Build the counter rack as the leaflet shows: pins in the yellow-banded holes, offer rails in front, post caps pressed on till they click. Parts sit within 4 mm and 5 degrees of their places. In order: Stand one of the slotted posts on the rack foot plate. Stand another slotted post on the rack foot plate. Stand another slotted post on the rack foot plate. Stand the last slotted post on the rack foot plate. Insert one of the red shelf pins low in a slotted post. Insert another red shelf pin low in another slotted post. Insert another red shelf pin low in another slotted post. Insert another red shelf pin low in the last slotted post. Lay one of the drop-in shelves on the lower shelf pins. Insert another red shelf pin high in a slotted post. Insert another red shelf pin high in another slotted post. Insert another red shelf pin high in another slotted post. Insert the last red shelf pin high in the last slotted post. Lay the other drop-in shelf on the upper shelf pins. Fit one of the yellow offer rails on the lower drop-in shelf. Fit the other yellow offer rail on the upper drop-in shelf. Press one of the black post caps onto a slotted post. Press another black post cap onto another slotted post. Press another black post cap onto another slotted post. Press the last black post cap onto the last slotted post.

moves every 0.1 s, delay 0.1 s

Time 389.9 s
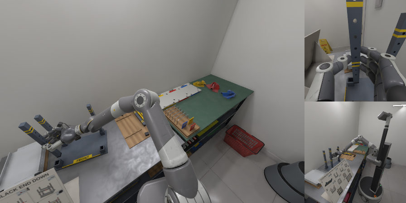C539 R342642330408521468469508595020t500479675i530520678m500523678r470525677e489574343

R494507476501502499500
R496510483501502499500
R499513493
R500511497
R500512499
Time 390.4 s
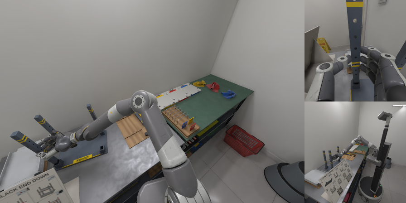C539 R339647322407523471472507596020t500479675i530520678m500523678r470525677e486576343

R500511500
R501506500
R501501500
hold
hold
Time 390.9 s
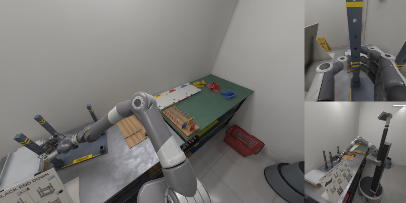C539 R339651321407523471471507596020t500479675i530520678m500523678r470525677e485579344

R500507500
R500514500
R500517500
R501514500
R501508500
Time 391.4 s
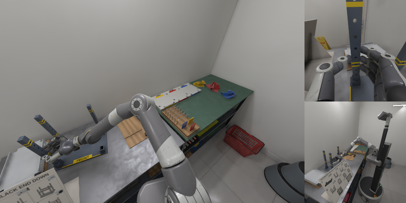C539 R339657321407523471471507596020t500479675i530520678m500523678r470525677e484582345

hold
hold
Rt500514495i500490497m500491498r500493498
Rt500505498i500497499m500497499r500498499
R500501500t500499500i500501500m500501500r500501500
Rt500498500i500502500m500502500r500502500
Rt500498500i500502500m500502500r500502500
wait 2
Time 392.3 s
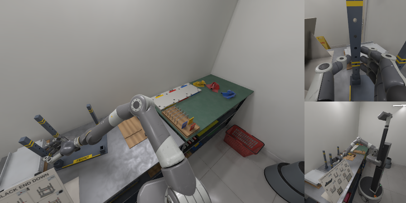C539 R339658322407523471471507596025t500476675i530522678m500525678r470527677e483584346

Rm500499500
R502499500t500498500i500502500m500500499r500498500
R508497502t500497501i500503500m500500499
R515496505m500501500
R517495506
R515496505m500500501r500500501
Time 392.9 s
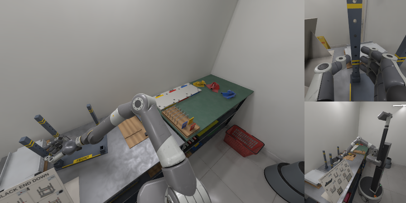C539 R343657323407523471472507596028t500474676i530525678m500525677r470526677e486582346

R509498502t500499500
hold
hold
hold
hold
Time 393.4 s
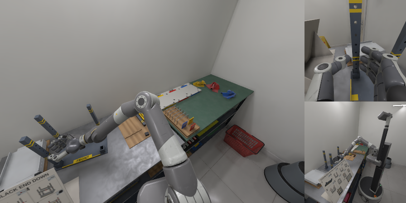C539 R347656324407523471472507596029t500473676i530525678m500525678r470526678e489580347

R512498504502499500500t500501500i500499500m500499500r500499500
R525496510506497499500
R540493516512494498500r500499500
R549493519517491497500
R552495521520490496500
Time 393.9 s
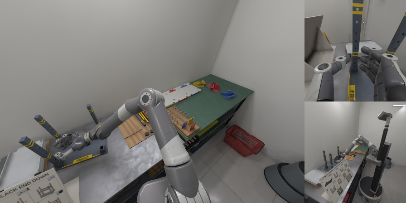C539 R357655327409527469467498594028t500473676i530525678m500524678r470525678e496573346

R552497523522489495500
R552500527522488495500
R551502529522488494500
R549506533521488494500
R546509536520488494500
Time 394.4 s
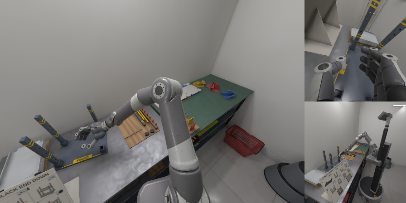C539 R386654341418548468449466579027t500474676i530524678m500524678r470525678e510555336

R543512539519488493500
R542513541518488492500
R540512542517488492500
R538511544517487492500
R537510546517485491500
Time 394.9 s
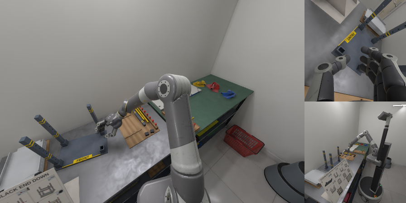C539 R410661362432568471429450550027t500474676i530524678m500524678r470525678e515551333

R535508546516483489500
R531505546514482488500
R528503546513482487500
R527504546514482487500
R527505544514482488500
